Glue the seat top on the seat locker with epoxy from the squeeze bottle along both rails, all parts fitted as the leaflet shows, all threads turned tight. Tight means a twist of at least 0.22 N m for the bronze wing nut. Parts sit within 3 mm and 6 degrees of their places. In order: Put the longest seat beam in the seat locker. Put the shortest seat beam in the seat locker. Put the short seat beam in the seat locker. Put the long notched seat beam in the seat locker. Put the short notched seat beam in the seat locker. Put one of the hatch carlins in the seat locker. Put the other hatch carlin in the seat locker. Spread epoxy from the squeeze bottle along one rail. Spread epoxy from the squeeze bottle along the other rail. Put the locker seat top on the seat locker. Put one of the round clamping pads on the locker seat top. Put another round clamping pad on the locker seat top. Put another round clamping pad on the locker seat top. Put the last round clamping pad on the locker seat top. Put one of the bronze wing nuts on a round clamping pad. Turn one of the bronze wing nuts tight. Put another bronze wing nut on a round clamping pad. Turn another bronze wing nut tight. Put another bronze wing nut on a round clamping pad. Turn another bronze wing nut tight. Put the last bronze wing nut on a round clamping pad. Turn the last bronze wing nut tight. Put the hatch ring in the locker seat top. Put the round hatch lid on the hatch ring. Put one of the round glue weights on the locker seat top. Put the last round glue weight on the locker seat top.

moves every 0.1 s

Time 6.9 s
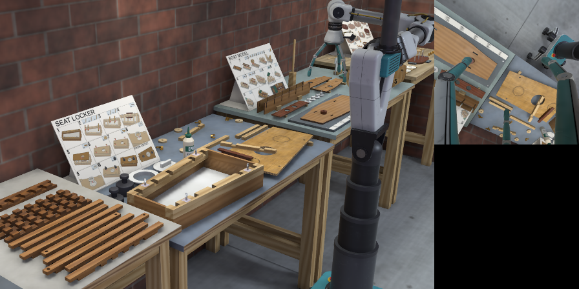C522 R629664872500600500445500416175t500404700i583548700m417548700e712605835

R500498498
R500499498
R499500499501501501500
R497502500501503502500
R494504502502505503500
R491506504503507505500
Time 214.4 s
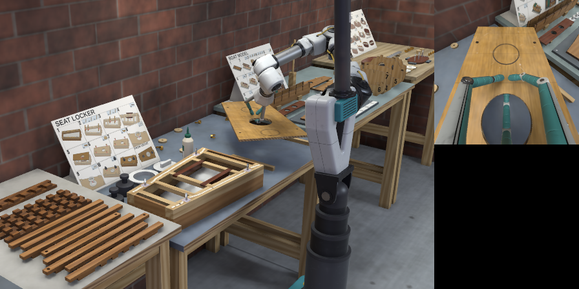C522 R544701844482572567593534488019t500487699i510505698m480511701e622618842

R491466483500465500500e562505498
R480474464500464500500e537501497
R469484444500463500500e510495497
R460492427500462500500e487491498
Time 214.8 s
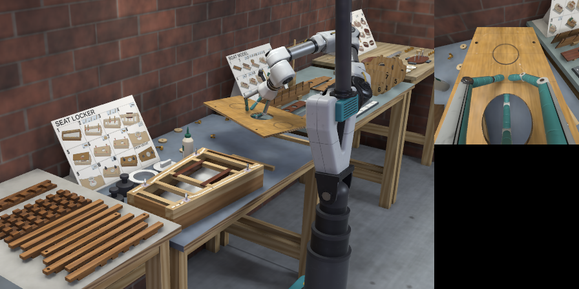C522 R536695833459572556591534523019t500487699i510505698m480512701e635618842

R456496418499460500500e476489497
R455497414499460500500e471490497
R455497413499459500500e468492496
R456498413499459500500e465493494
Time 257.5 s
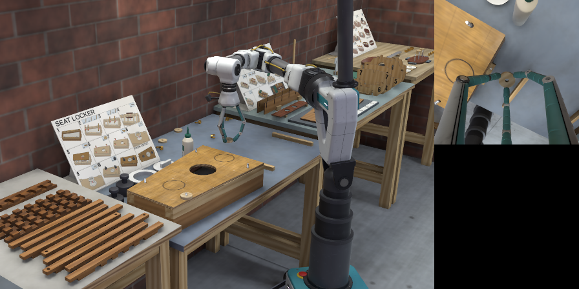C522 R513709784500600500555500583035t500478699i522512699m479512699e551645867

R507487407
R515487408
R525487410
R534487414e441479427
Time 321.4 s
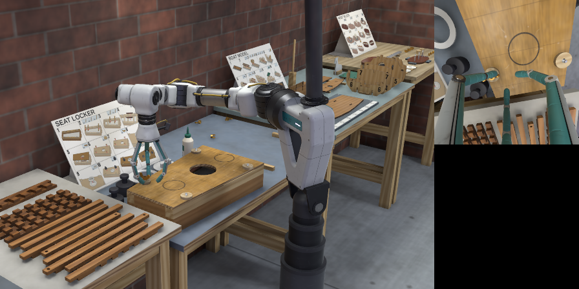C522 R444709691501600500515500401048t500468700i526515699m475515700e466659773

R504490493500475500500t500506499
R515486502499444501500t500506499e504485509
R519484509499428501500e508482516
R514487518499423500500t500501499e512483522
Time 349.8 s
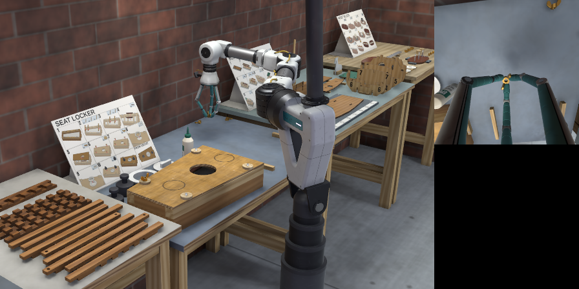C522 R493706857499600501593500537013t500486699i510506699m489507700e574641818

R493448427499449499500
R492467417499450499500
R491482411499451499500e503500499
R491493408499452499500e499505501
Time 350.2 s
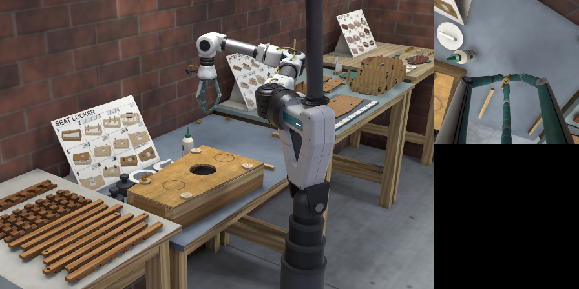C522 R490695832500600501561499579013t500486699i510506699m489507700e578638817

R491497407499452500500e492508503
R490499406499453500500i496497498e485507505
R490499405499453500500e477507507
R488499406499453499500e469495508
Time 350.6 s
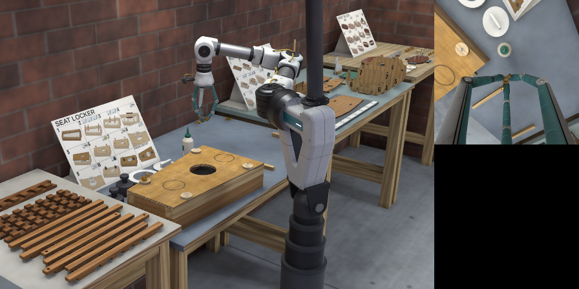C522 R487695804499600501515499599013t500486699i510506699m489507700e575639817

R486499406499453499500e458491509
R481499408499453499500
R476500409499453499500
R470500411499452499500
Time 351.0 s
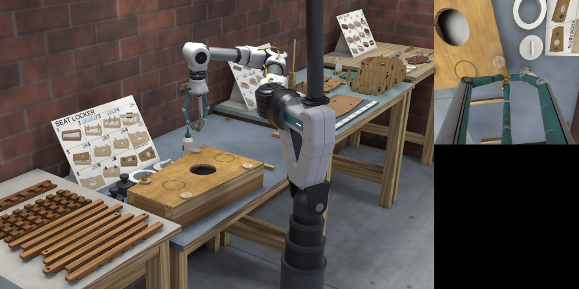C522 R481695776500600502465499594013t500486699i510506699m489507700e559637820

R467500411499452499500
R468499411499452500500
R471499410499453500500
R477499409499453500500
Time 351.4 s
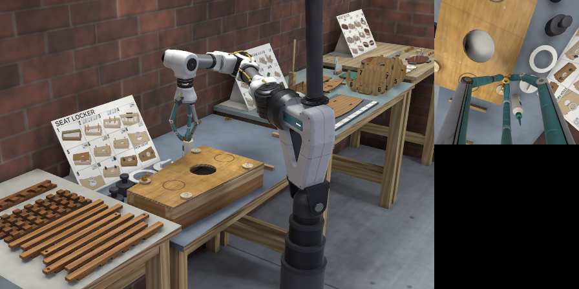C522 R471695749500600501424499565013t500486699i510506699m489507700e527641819

R483499407499453500500
R490499406499452500500m506495497e399526450
R498498406499452500500e406521440
R506498406499452500500
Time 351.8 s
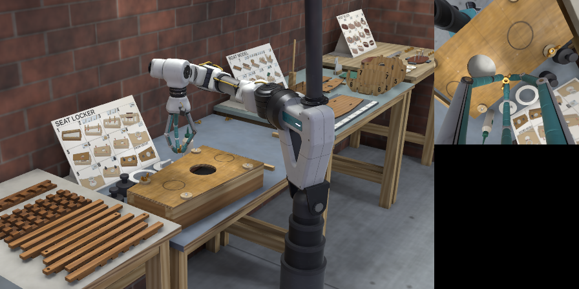C522 R467695721500600500402500520013t500486699i510506699m489506699e493650804

R512498406499453500500e422509426
R517499407499453500500e432498423
R519500408499453500500e442486422
R517507414500454500500e452486424
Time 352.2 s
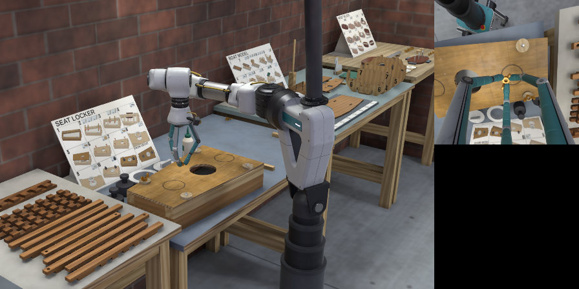C522 R472696692500600500405500470013t500486699i510506699m489506699e469650779

R513516422500457500500e462496430
R508523443499467500500e477504450
R505524464499479500500
R503518483
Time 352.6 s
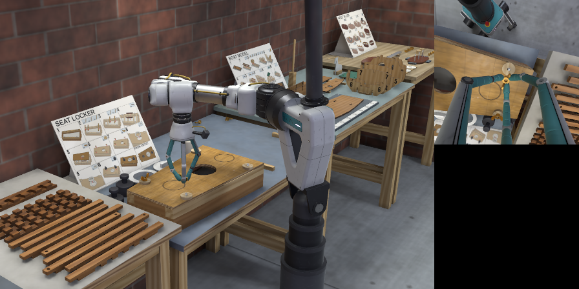C522 R474702675501600501420501440013t500486699i510506699m489506699e459649759

R502510494499496500500
hold
hold
hold
hold
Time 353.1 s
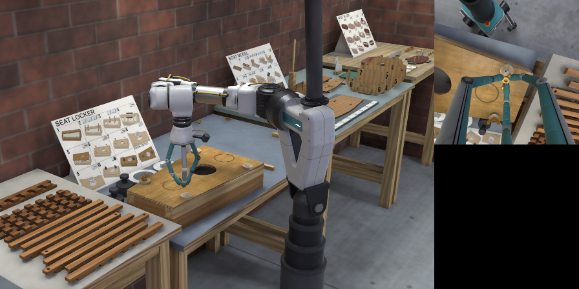C522 R474704674501600500422501438013t500486699i510506699m489506699e459651758

hold
hold
R503499500
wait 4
R503503498
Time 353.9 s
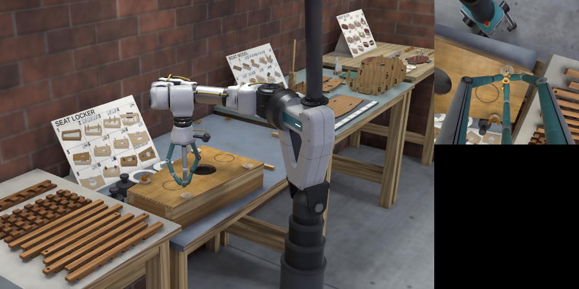C522 R474704674501600500422501438013t500486699i510506699m489506699e459651759

R505508495
R507512493
R508513493
R506509495
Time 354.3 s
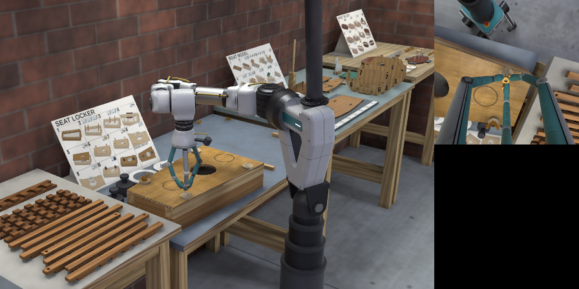C522 R476707672501600500422501438013t500486699i510506699m489506699e458652757

R505505497
hold
hold
hold
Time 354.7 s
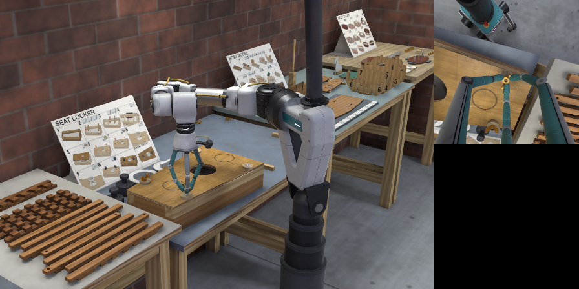C522 R477709672501600500422501438013t500486699i510506699m489506699e458653756

hold
R501500500501500500500
R500502500
R500504500i496498499m504495498
R501504500
R501503499500507501500
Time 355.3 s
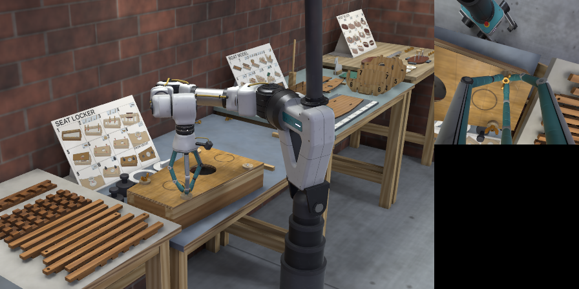C522 R476710672501600501422501438013t500486699i510506699m489506699e458653756

R501502499500517501500
R501501500500537501500
R501501500500555500500i497497499m505496498
R501500501500569500500
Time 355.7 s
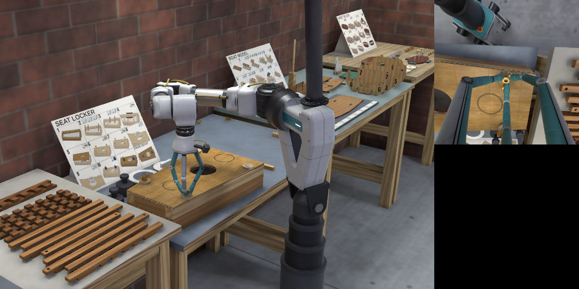C522 R476711672500600501407501464013t500486699i511505699m489507699e458654756

R501500501500576500500i496499499m504494498e502498507
R501500501500578500500
R502499501500575500500
R502497501500556500500
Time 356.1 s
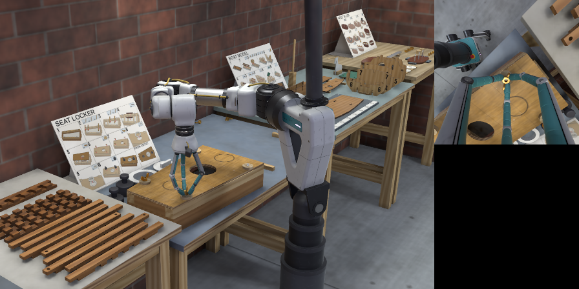C522 R476711672501600500409501541013t500486699i511505700m490507699e458653757

R502495500500534500500
Ri494500498
hold
hold
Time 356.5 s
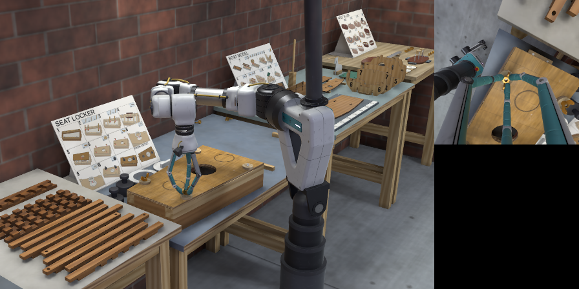C522 R476710672501600500425501566013t500486699i511506700m490507699e458653758

hold
hold
R502497497500515500500t500502499i498498499m501497499
R502497494500529501500t500500499i501499500m499500500
R500497493500542501500t500499500i501500500m499500500
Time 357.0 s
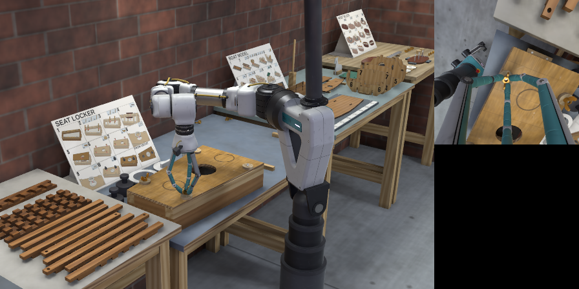C522 R476710672501600500433501574014t500486699i510507699m490509699e458653757

R499497494501547501500i501500500e499496498
R497498496500550500500t500498501i502501500m499496499
R496498497500551500500i501501500m501495499
R496498498500551500500t500494500i507504500m495497499
